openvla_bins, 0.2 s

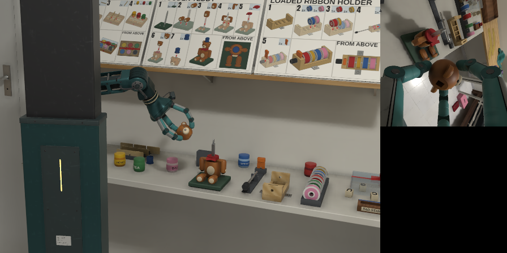R -22 19 1749, 71 70 1, 19 -18 -96, 49, tips 0 -33 152, 29 17 152, -28 16 153. Base. Camera 641, 2 -97 -24

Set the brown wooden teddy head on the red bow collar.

134 126 130 139 134 141 59 128 128 128 128 128 127 128 128 128 128 128 128
